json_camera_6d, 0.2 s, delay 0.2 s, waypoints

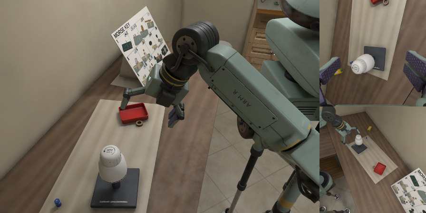R -33 20 616, -41 57 72, 91 30 28, 120. Base. Camera 664, 0 -77 -63
{"arm": {"position": [-0.033, 0.020, 0.616], "rotation": [0.055, -0.769, 0.637, 0.912, 0.298, 0.282], "gripper": 0.120}, "base": [0.000, 0.000, 0.000]}

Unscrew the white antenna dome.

{"arm": {"position": [-0.080, 0.035, 0.604], "rotation": [0.197, -0.599, 0.776, 0.922, 0.383, 0.062], "gripper": 0.120}, "base": [0.000, 0.000, 0.001]}
